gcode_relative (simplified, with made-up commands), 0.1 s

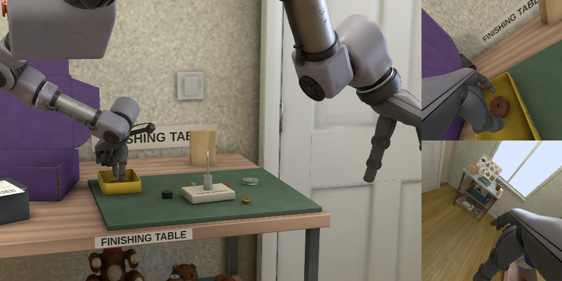R 487 -386 271, 0 0 -100, 100 0 0, 96, tips 15 -12 123, 26 105 124, 5 106 125, -16 106 122, -40 102 103. L 177 561 50, 0 2 -100, 19 -98 -3, 36, tips 15 -11 124, 23 -80 126, 5 -44 66, -11 -41 60, -27 -39 54. Base. Camera -78 -1260 524, 27 94 -20, 96 -28 0

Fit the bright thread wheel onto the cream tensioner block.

T2 G91 G1 X0.0 Y0.0 Z5.2 A0.1 B0.0 C-0.4 S34.5
T2 M100 (middle) 0.0 0.6 2.7
T2 M100 (ring) 0.2 0.5 1.0
T2 M100 (little) 0.2 0.6 1.2
